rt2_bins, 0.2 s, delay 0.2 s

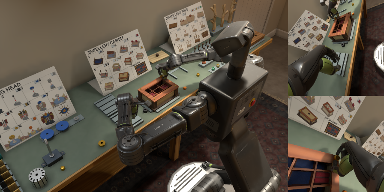R 536 -95 79, 5 1 -100, 95 -32 5, 10, tips 18 29 106, 18 65 108, 7 44 63, -10 42 56, -22 41 51. L 371 279 124, -1 -1 -100, -64 77 0, 13, tips 15 -33 124, 23 -61 125, 6 -61 126, -9 -40 66, -21 -39 59. Base. Camera -391 886 1125, 56 -50 -67, -67 -74 -1

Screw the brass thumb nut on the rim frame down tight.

0 127 128 128 124 129 206 219 128 128 128 127 128 127 128 127 134 128 127 131 128 127 130 128 128 128 128 128 128 219 128 128 128 128 128 128 128 128 128 128 128 128 128 128 128 128 128 128
